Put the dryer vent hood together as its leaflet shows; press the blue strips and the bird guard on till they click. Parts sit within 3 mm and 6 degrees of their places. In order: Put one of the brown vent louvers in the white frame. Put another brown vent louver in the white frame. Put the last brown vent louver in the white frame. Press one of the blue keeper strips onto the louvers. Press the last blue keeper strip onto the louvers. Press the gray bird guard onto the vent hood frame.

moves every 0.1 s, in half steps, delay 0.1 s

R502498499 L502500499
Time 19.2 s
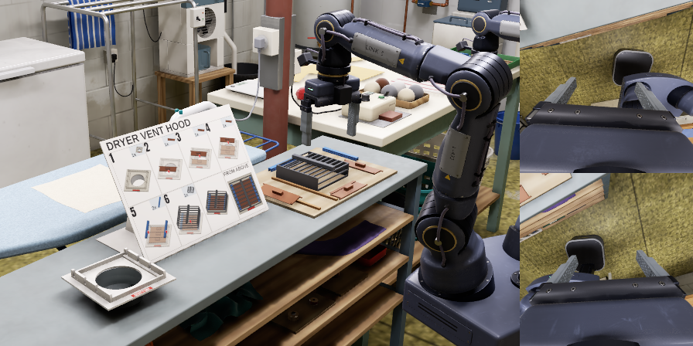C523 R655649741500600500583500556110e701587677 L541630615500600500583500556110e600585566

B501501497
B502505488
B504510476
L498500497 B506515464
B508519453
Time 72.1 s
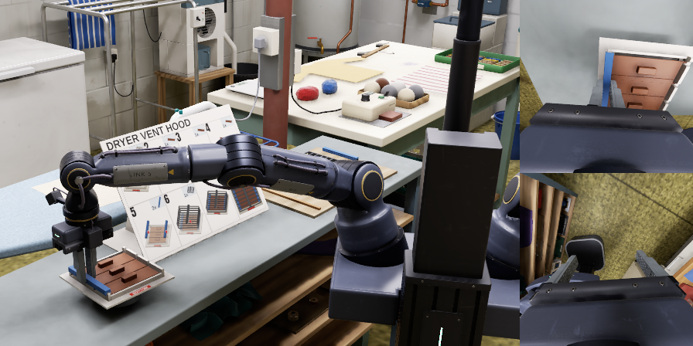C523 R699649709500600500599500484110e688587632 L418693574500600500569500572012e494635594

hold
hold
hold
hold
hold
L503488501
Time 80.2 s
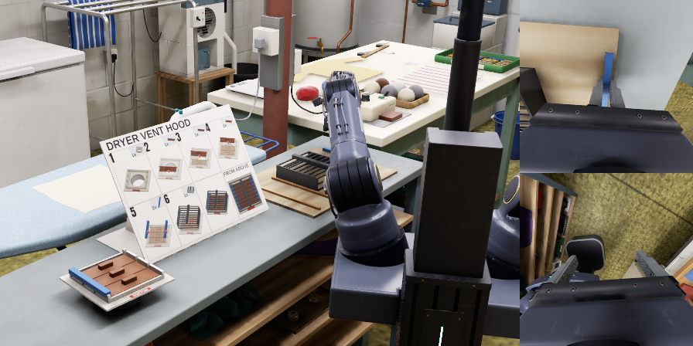C523 R699649710500600500599500484110e688587632 L567707796500600500566500575012e558637718

L498464492
L491426477
L483400457502500499500
L472402431503500498500
L463426410502500496500
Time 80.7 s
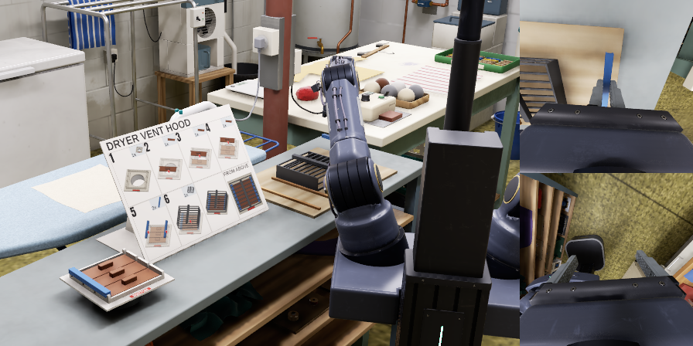C523 R699649710500600500599500484110e688587632 L565691790501600502566498575012e556626713

L456454393502500496500
L451476378504500495500
L445492365504500495500
L444498359503502493500
L445500360503502493500
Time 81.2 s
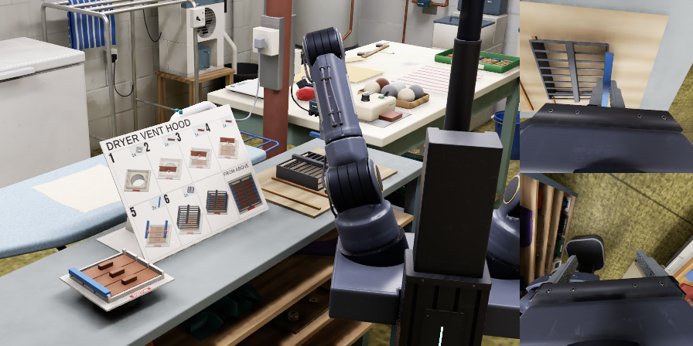C523 R699649709500600500599500484110e688587632 L552682760505600506566492575012e542598687

L445500360504500495500
L443500361504500495500
L442500360504502495500
L444500363504502495500
L446500362502500496500
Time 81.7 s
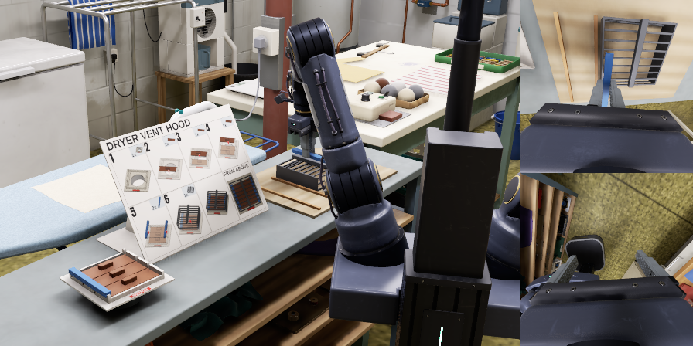C523 R699649709500600500599500484110e688587632 L538683724510599511566485573012e531587653

L445498360502500496500
L445498365504500495500
L442498367504502495500
L439500373504502495500
L432500385502500496500
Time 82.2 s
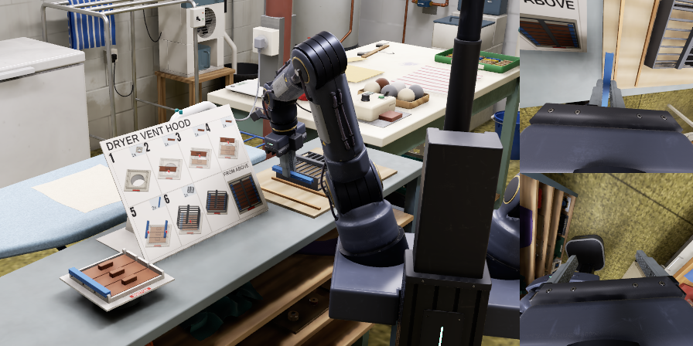C523 R699649709500600500599500484110e688587632 L523682690514598516566478572012e533588617

L423498390502500496500
L418498398502502496500
L411498397504502495500
L409498398504500495500
L405498394502500496500
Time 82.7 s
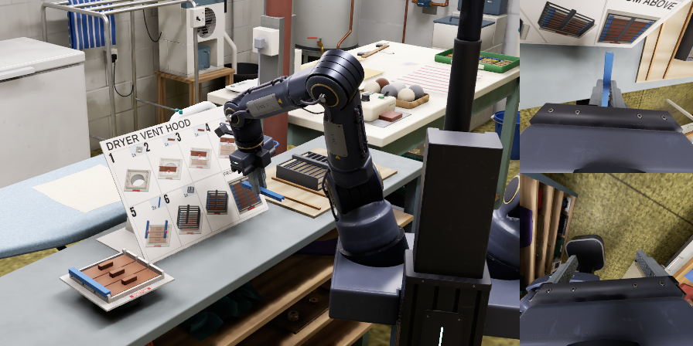C523 R699649709500600500599500484110e688587632 L503682663519596521565471570012e540593599

L403498391502500496500
L401498392502502496500e461526479
L395498391502502496500e449536470
L395498391502500496500
L394498389502500496500
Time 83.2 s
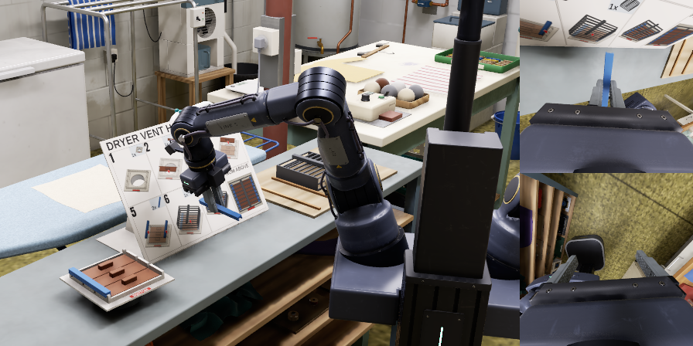C523 R699649709500600500599500484110e688587632 L478682635524594525564465568012e533600592

L395498391502500496500
L396496392502500496500
L396496392503502498500
L402502398503502498500
L416514413501500497500
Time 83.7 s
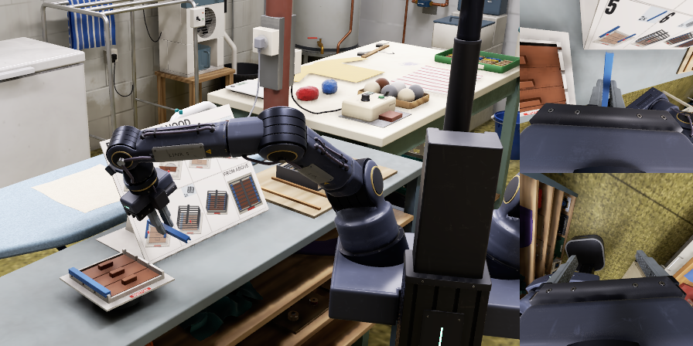C523 R699649709500600500599500484110e688587632 L451683608528591530563459566012e515617585

L441524438499500498500
L466532464
L485528483498500501500
L494516494
L497506499
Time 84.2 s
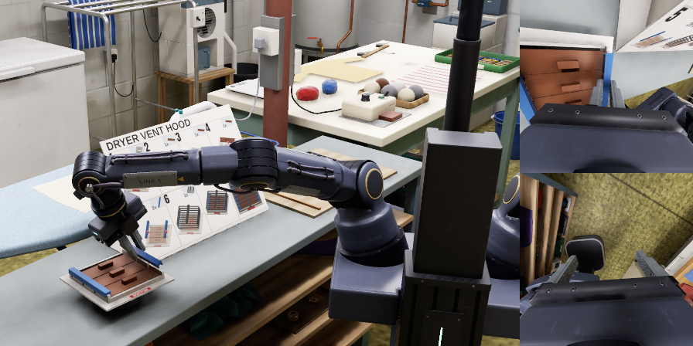C523 R699649709500600500599500484110e688587632 L441690596530590531562457565012e501633586

L500500500
hold
hold
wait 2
L502496503
hold
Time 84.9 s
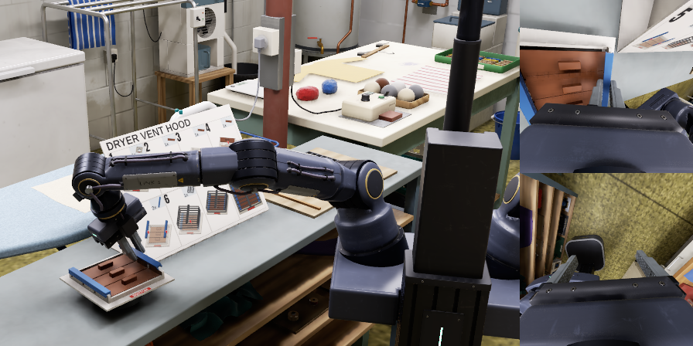C523 R699649709500600500599500484110e688587632 L440691596529591530563458566012e501634586

hold
hold
L501506502
L502510503
L502510503
L501506502
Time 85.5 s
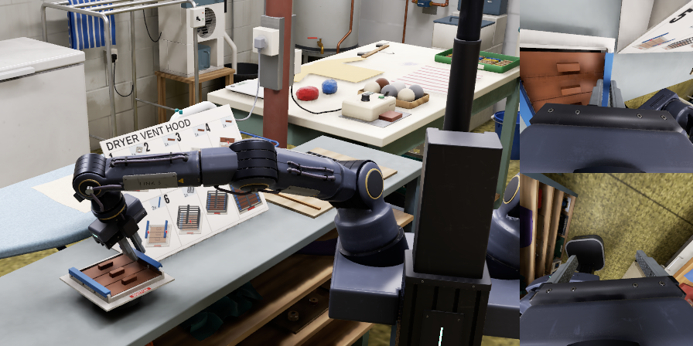C523 R699649709500600500599500484110e688587632 L440692597530591530563458565012e501634586

L504504502
L506500506499500503500
L508498505490500511500
L505500504478500521500
L506500506472500527500
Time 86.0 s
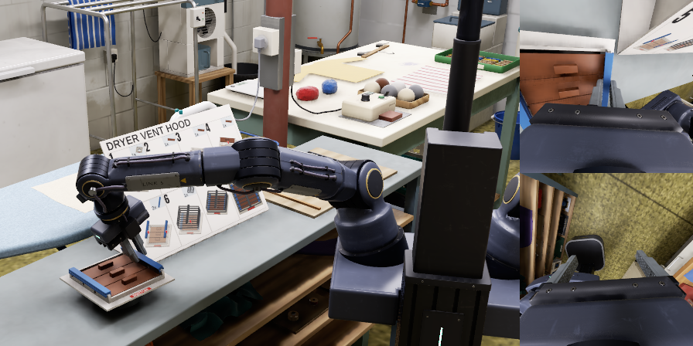C523 R699649709500600500599500484110e688587632 L441693598527592528564462567012e503631585

L505500504473500528500
L504502502473500526500
L503504501475500525500
L503502501483500515500
L503500501493500507500
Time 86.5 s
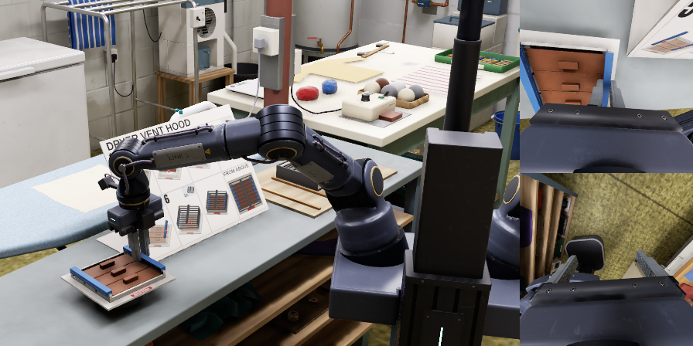C523 R699649709500600500599500484110e688587632 L442694599503600504569495572012e515615587

hold
hold
hold
L500508500
L500514500
L500516500
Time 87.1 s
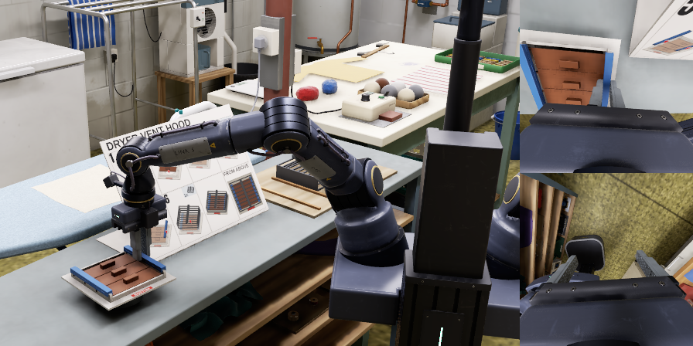C523 R699649709500600500599500484110e688587632 L442694599500600500569500572012e516614587

L499518498
L500518500
L500516500
L499506498
L499496498
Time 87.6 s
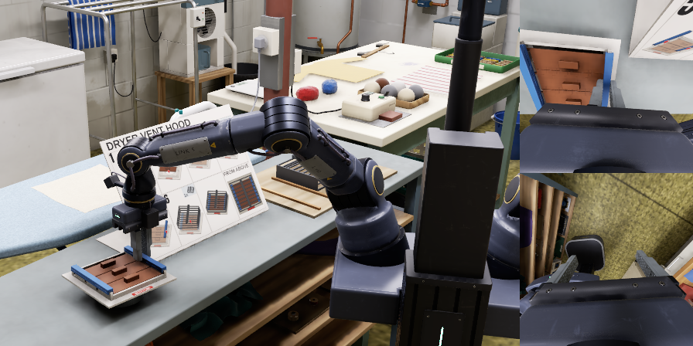C523 R699649709500600500599500484110e688587632 L442694599500600499569500572012e516614588

L499490498
L502488499
L502488499
hold
hold
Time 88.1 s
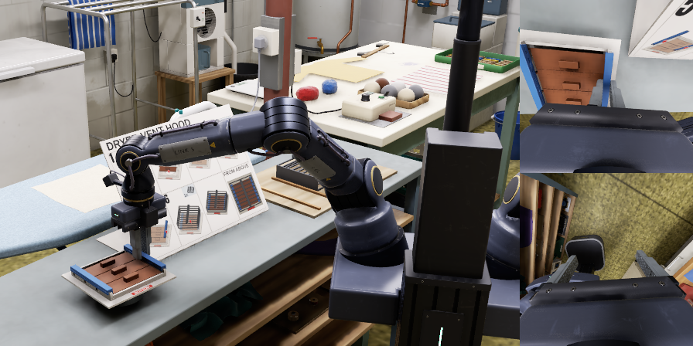C523 R699649709500600500599500484110e688587632 L442693599501600501569499572012e516613587

hold
hold
L500502500
L500508500498500501516
L502508499
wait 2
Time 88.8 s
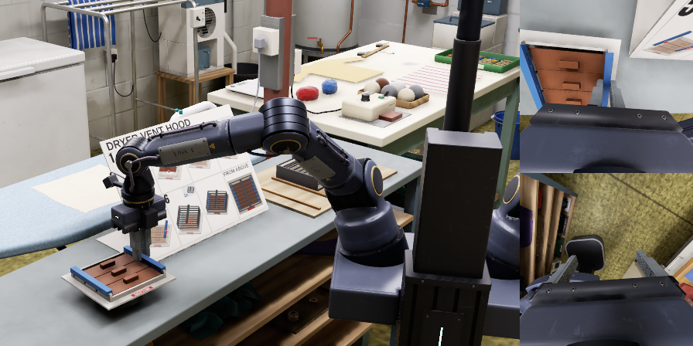C523 R699649709500600500599500484110e688587632 L442694599501600500569499572012e516614587

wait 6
L500500500
hold
hold
hold
L503482501
L503466505
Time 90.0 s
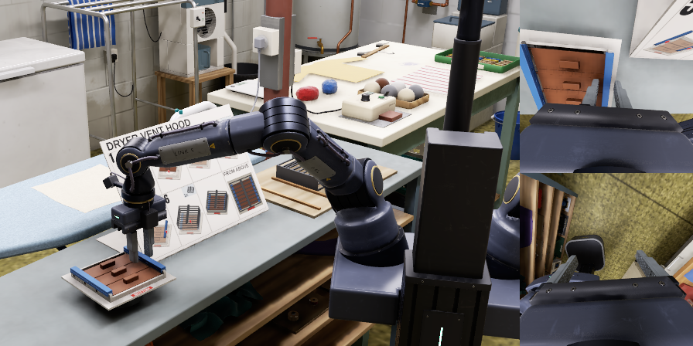C523 R699649709500600500599500484110e688587632 L442694599500600500569500572028e516614587

L513458520
L523462542
L542474573500498500500
L558490598502498499504
L572498613
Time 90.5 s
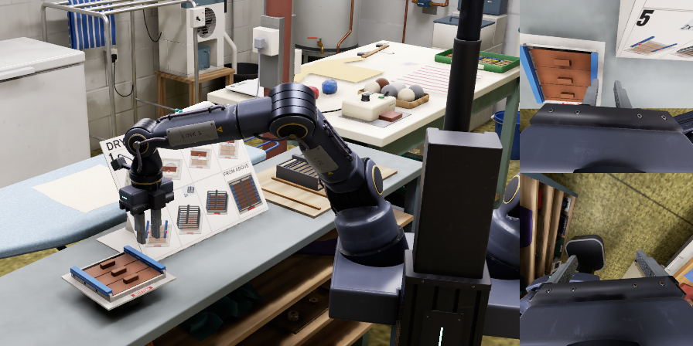C523 R699649709500600500599500484110e688587632 L447686607500600500569500573028e520606592

L580498620500498500500
L585498619
L590500621
L591500618502498499500e531470539
L591498613e524480528
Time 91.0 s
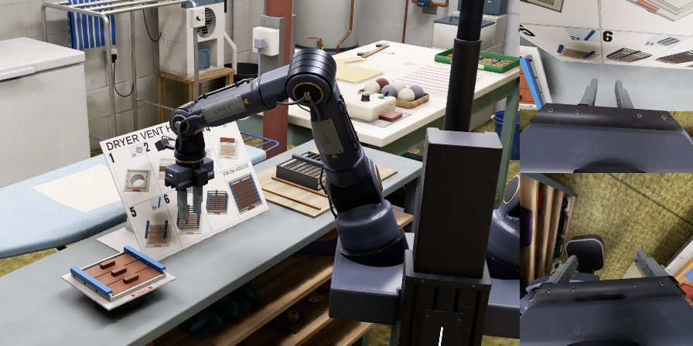C523 R699649709500600500599500484110e688587632 L467686638500600499568501573032e530593606

L591498611e515486521
L592498612e506490525
L589498610502498499500e496492528
L589498610
L590498612
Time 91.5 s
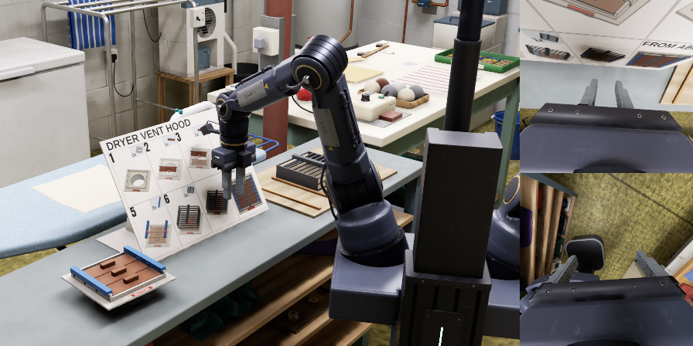C523 R699649709500600500599500484110e688587632 L491686667500600499567501574032e533589614

L590498612502498499500
L586498609
L586496614
L583496616
L580496620504498500500
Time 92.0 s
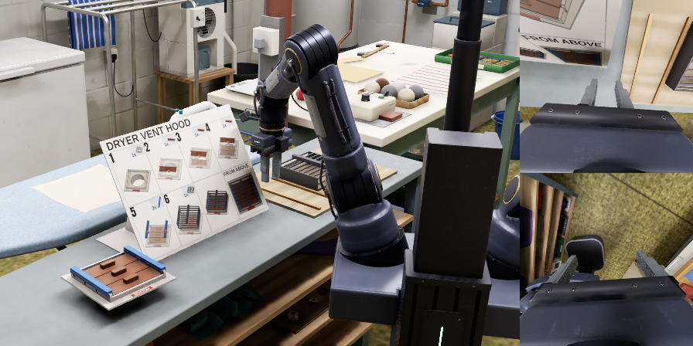C523 R699649710500600500599500484110e688587632 L514686696500600499566501575032e530586632

L579496625
L577496629
L570496629502498499500
L564498627
L554500615
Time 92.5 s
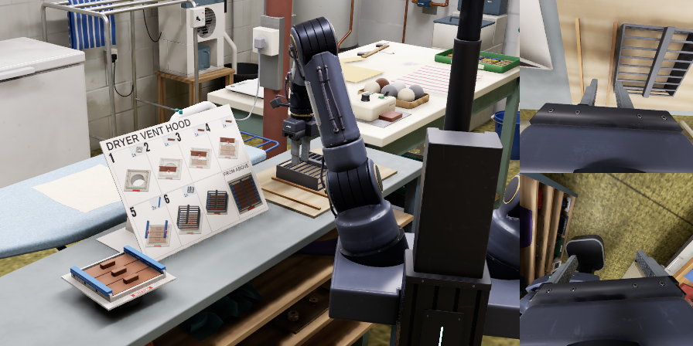C523 R699649710500600500599500484110e688587632 L534686728500600499565500576032e534588660

L542504596503500501500
L525506560
L513510532
L502506511
L499502503
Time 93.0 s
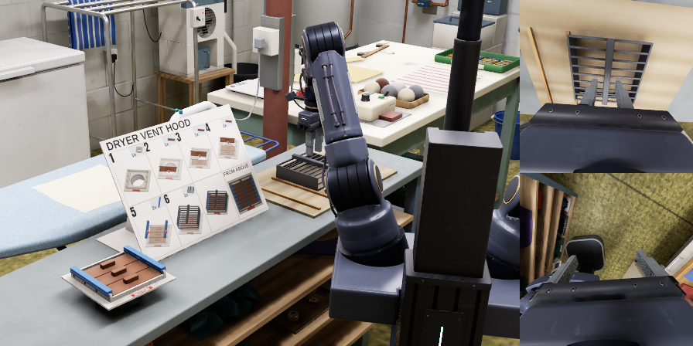C523 R699649710500600500599500484110e688587632 L544689748500600499564500577032e541593679

hold
hold
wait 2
L498498497
hold
hold
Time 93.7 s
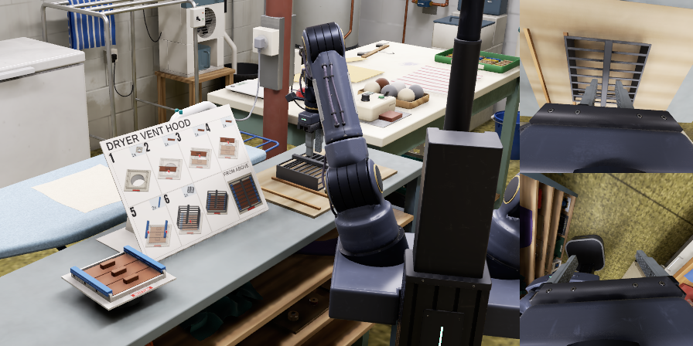C523 R699649710500600500599500484110e688587632 L544689749500600500564500577032e541594679

hold
L501510497
L500522496
L500532496500498500500
L498532497500498500468
L499522498
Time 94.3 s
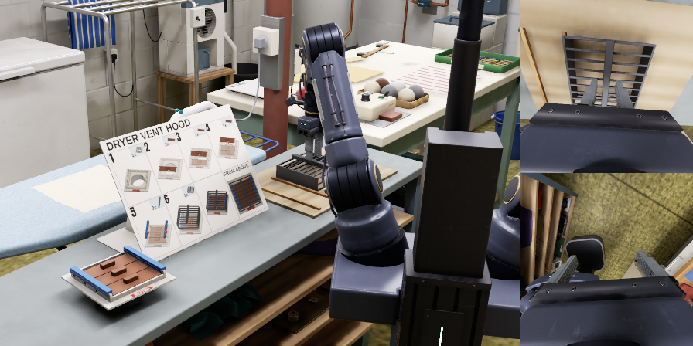C523 R699649710500600500599500484110e688587632 L544693748500600500564500577032e541594680

L499510498
hold
hold
hold
hold
L501484497
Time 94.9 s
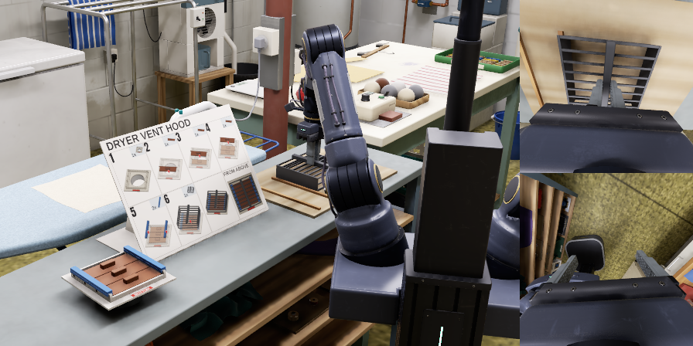C523 R699649710500600500599500484110e688587632 L544696748500600500563500577013e541595682

L500464493
L497426476
L494396452
L490384415500502500500
L485394385
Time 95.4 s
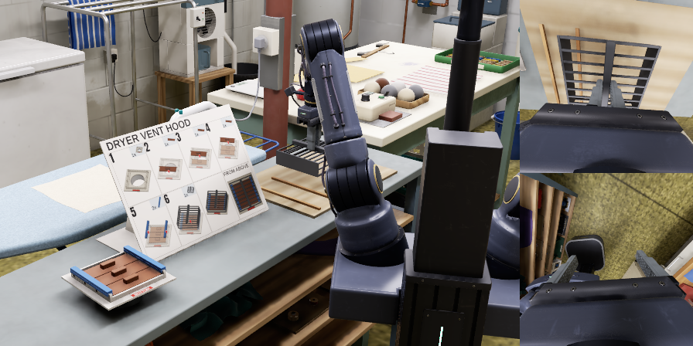C523 R699649710500600500599500484110e688587632 L543680742500600501564500577013e539591672

L483428365
L481466359
L477488352497502499500
L469496355
L452500365
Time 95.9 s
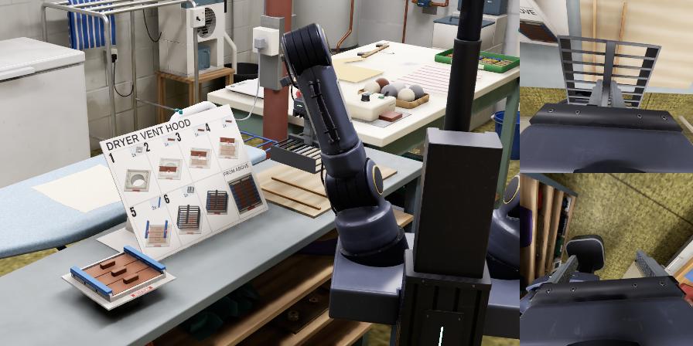C523 R699649710500600500599500484110e688587632 L538667707500600501565499576013e528587635

L437500379498502501500
L425500389e488548381
L420500397
L420500404
L418500405498502501500
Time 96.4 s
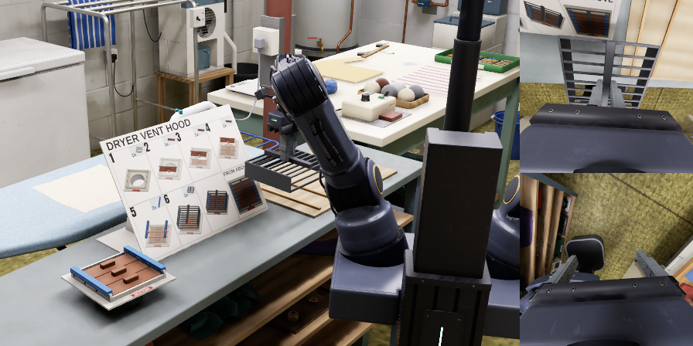C523 R699649709500600500599500484110e688587632 L520667677500600501566499575013e523598602

L414498402e516552420
L414498402
L413500401500502500500
L411500397
L407498390498502501500e516546453
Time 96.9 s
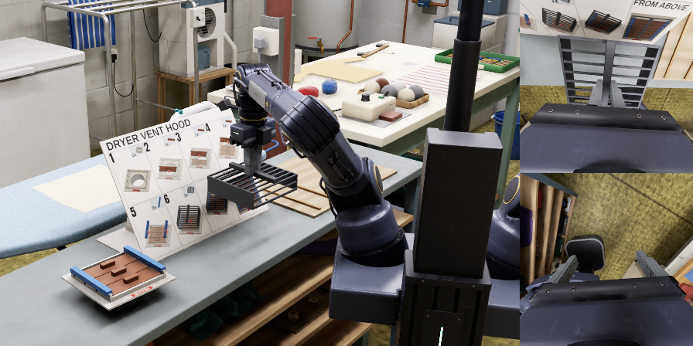C523 R699649709500600500599500484110e688587632 L498667652501600501567499574013e528611582

L404498390e509542461
L403500388e506536471
L402500386e512508488
L402498386498502501500e505500497
L401496385e489504502
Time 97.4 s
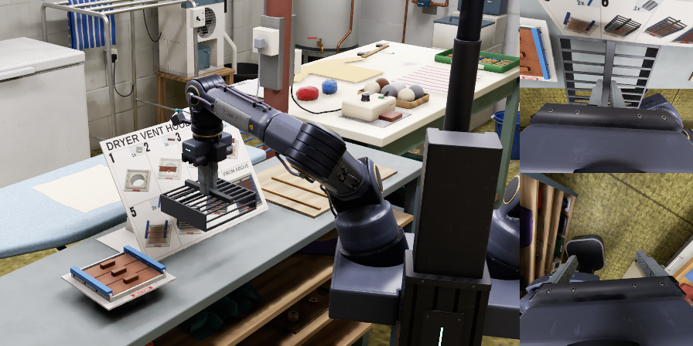C523 R699649709500600500599500484110e688587632 L473668624501600501568499574013e530621573

L400498387e480498513
L400498390498502504500
L395498393
L393502402
L401516420
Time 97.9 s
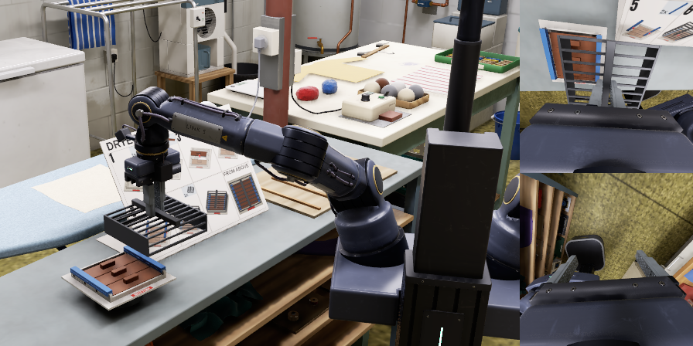C523 R699649709500600500599500484110e688587632 L447668596501600501569499573013e523623575

L418530440
L445544463497502502500
L471548480
L489538490
L498520497
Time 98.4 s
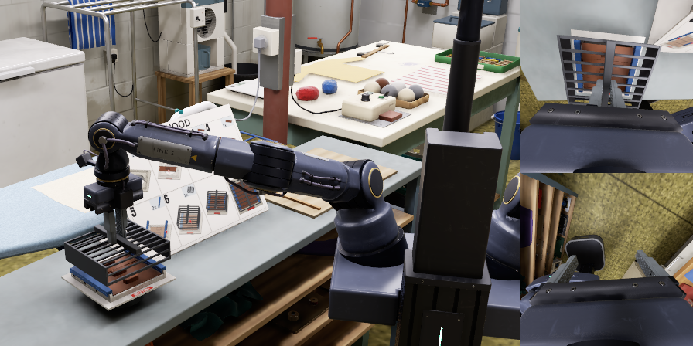C523 R699649709500600500599500484110e688587632 L432678585501600500569499572013e509632580

L500506500
hold
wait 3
L504498502
hold
hold
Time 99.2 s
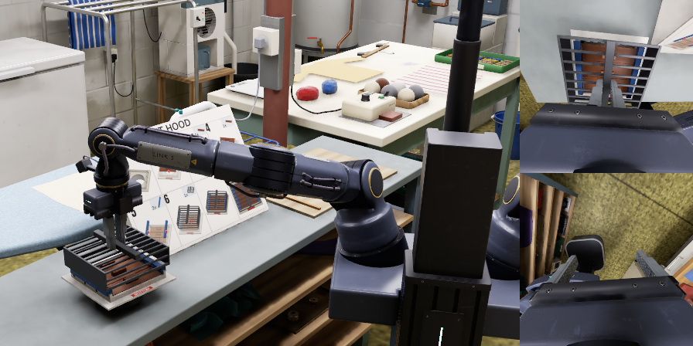C523 R699649709500600500599500484110e688587632 L432680585500600500569500572013e509633579

hold
L501502502
L498508501503498501500
L500518500
L500524500
L503524501
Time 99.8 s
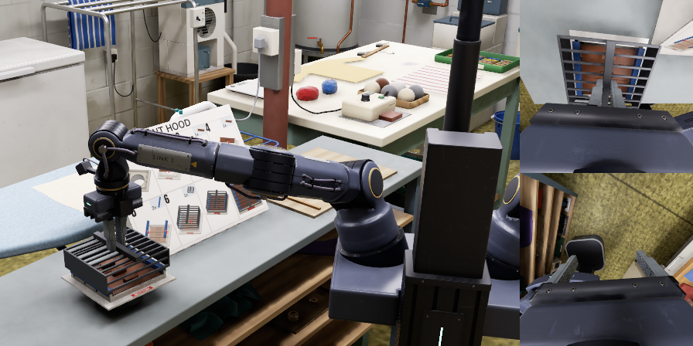C523 R699649709500600500599500484110e688587632 L432682585500600501569499573013e509634578

L503520501
L502514499
L500510500
hold
hold
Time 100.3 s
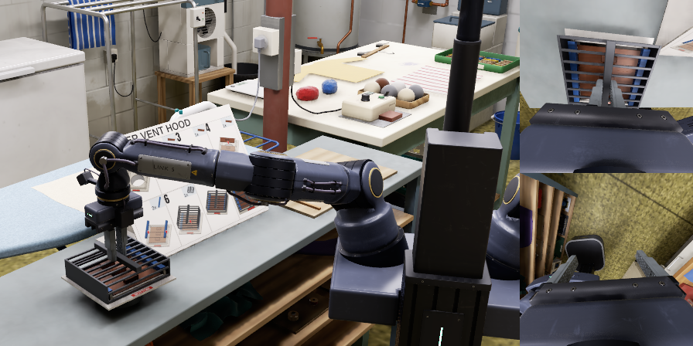C523 R699649709500600500599500484110e688587632 L432687585500600501569499573013e509636577

hold
L501508502
L501514502
L500522500
L500528500
L500530500
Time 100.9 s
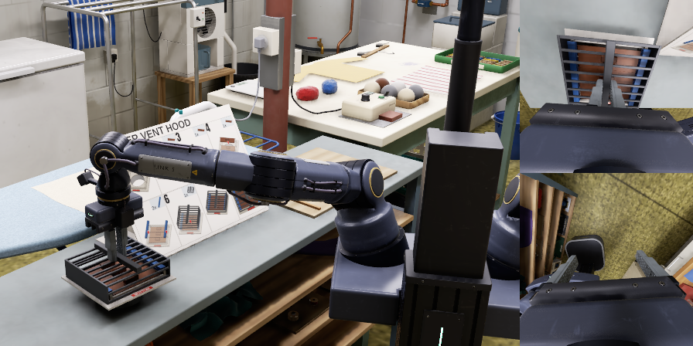C523 R699649709500600500599500484110e688587632 L432687585500600500569500573013e509636577

L500526500
L500512500e499514494
L500498500
L500492500
L500486500
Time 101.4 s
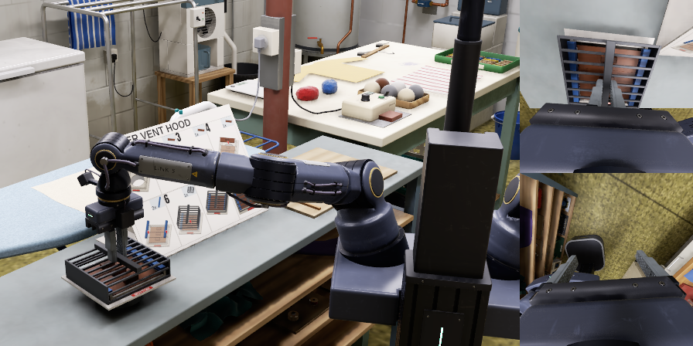C523 R699649709500600500599500484110e688587632 L432687585500600501569500573013e509637576

L501484502
hold
hold
hold
hold
L503502501
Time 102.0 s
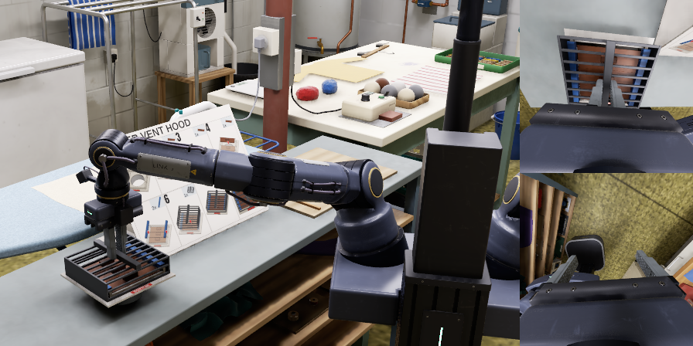C523 R699649709500600500599500484110e688587632 L431686585500600501569499573013e509636577

L503508501500500500519
L502508499
hold
hold
hold
